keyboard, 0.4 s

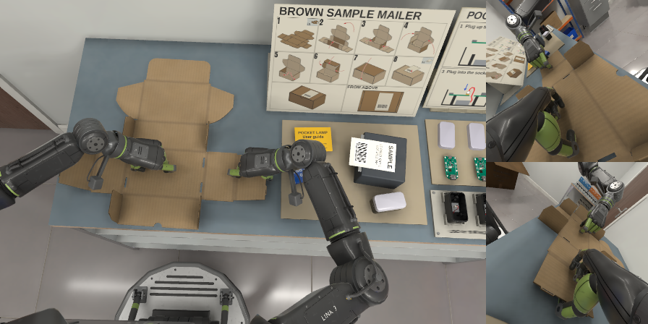R 16 1014 284, -13 99 2, -99 -13 7, 29, tips 16 16 107, 16 78 108, 6 43 74, -10 40 66, -21 39 60. L -238 1005 301, 0 100 -1, -100 0 6, 30, tips 16 -16 107, 16 -78 108, 6 -43 74, -10 -40 66, -22 -39 60. Base. Camera 1014, 0 95 31, 100 0 0

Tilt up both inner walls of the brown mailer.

R> d2 r10 s1 j8 L> f12 s1 x1
